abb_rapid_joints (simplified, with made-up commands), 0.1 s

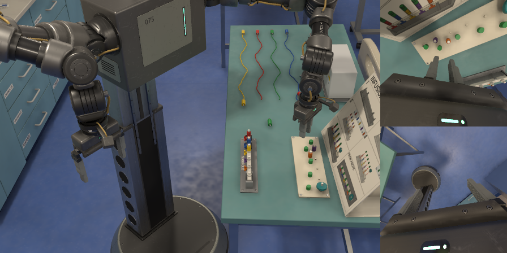R joints -19 123 17 139 -62 16 153, 334 -425 342, 0 0 -100, 0 -100 0, 110. L joints 86 37 -114 100 -64 -7 -25, 491 282 101, -1 0 -100, 5 -100 0, 25. Torso joints 891. Camera 1141 -854 1138, -58 53 -62, 71 70 -6
T_ROB_R: MoveAbsJ [-19.1,123.3,16.6,138.6,-62.2,16.0,153.1], v10, fine, tool0;
T_ROB_R: g_MoveTo 110.0;
T_ROB_L: MoveAbsJ [85.9,36.6,-114.4,99.8,-64.2,-7.3,-25.0], v10, fine, tool0;
T_ROB_L: g_MoveTo 24.6;
Set_torso [891.4];

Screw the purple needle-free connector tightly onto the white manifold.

T_ROB_R: MoveAbsJ [-19.1,123.3,16.6,138.7,-62.2,16.1,153.1], v10, fine, tool0;
T_ROB_L: MoveAbsJ [83.3,38.1,-113.2,93.6,-62.9,-7.1,-5.7], v300, fine, tool0;
